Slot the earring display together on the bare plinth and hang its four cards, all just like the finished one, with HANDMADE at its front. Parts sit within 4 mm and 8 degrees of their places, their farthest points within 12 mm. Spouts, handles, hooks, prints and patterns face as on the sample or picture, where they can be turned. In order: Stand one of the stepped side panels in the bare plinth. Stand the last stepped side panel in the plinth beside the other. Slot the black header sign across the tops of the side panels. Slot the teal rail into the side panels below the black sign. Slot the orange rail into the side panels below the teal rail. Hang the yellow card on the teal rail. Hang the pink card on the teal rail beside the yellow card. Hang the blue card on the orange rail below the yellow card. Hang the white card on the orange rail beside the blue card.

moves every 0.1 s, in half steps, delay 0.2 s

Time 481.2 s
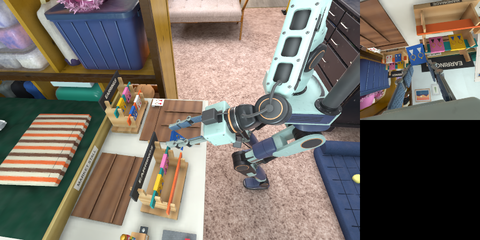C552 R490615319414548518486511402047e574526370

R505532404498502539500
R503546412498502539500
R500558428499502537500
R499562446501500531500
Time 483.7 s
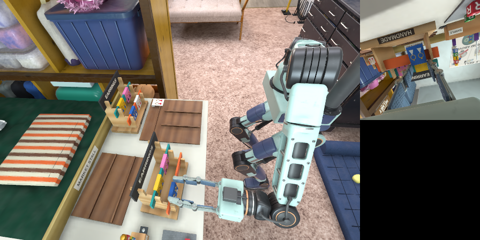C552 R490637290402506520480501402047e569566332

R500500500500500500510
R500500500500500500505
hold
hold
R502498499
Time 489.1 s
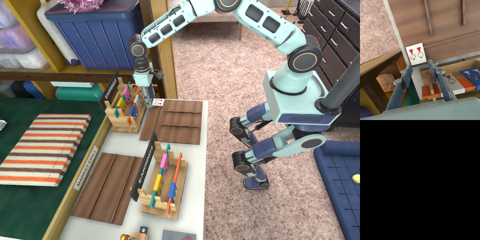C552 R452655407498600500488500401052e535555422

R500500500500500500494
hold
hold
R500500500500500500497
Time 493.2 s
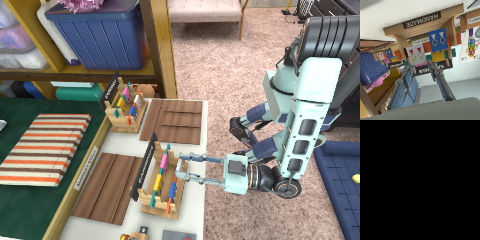C552 R495633306402506520480500402047e572554337

hold
hold
R498502501
R495502503
R493504504
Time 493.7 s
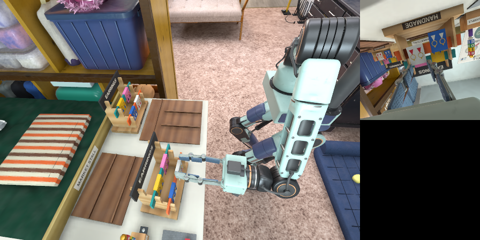C552 R495633307402506520480500402047e572554337

R494506506
R495508503498500501500
R498510501
R500510500
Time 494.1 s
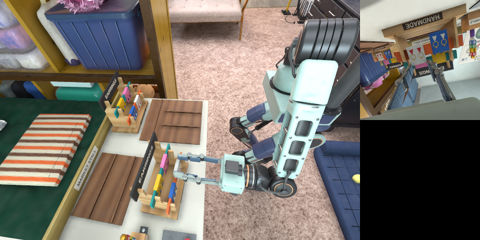C552 R494634307402506520480500402047e571554337

R500510500
R500510500
R500510500
R500508500
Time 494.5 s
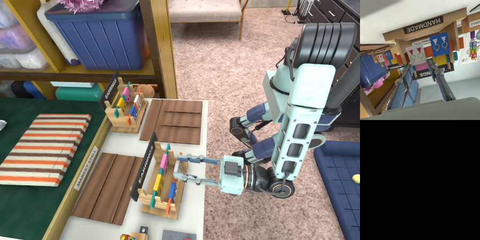C552 R494636307402506520480500402047e571556336

hold
hold
hold
R500500500500500500510
R500500500500500500505
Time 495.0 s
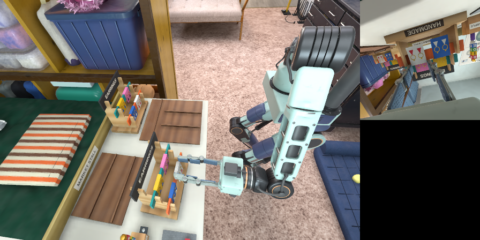C552 R494637307402506520480500402047e571557336

hold
hold
R502498499
R506492499
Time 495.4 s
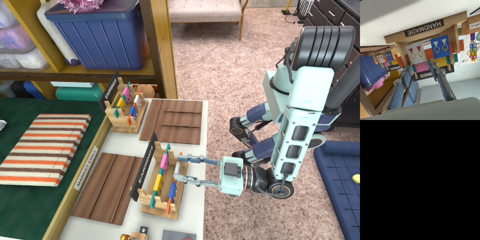C552 R494637307402506520480500402052e571557336

R514484497
R522476495
R533470494500500500540
R541466492500500500540
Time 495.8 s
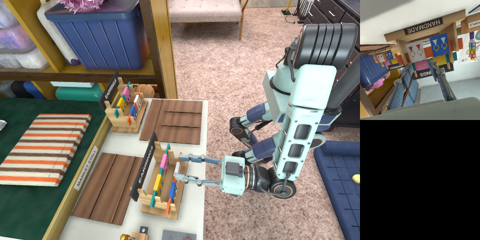C552 R496635307402506520480500402052e573554337

R547466491500500500540
R553466490500500500537
R552464488
R543470491
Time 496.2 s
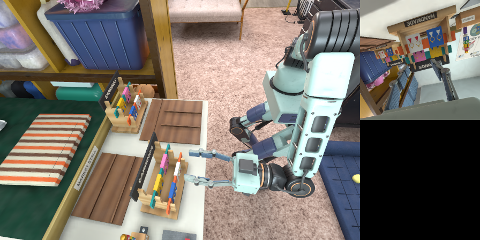C552 R505628305402506519481500402083e578548338

R530478493
R514488497
R504498500
hold
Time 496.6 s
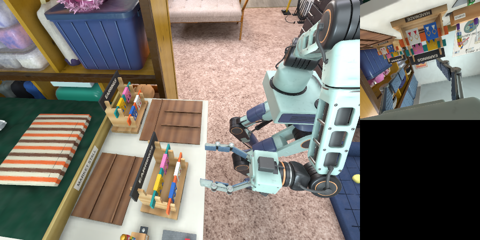C552 R514622303402506519480499402100e582545339

hold
hold
hold
hold
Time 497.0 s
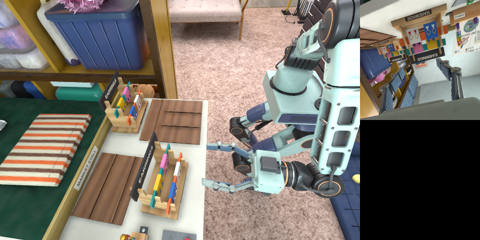C552 R514622303402506520480500402100e582545339

hold
hold
hold
hold
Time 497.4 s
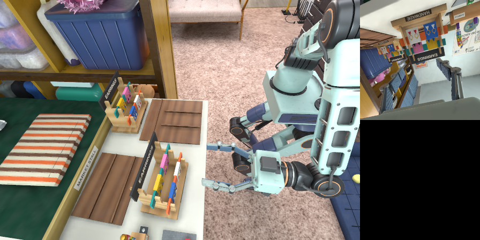C552 R514622303402506520480500402100e582545339

hold
hold
hold
hold
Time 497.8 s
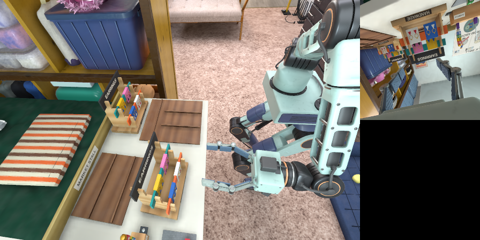C552 R514622303402506520480500402100e582545339

done
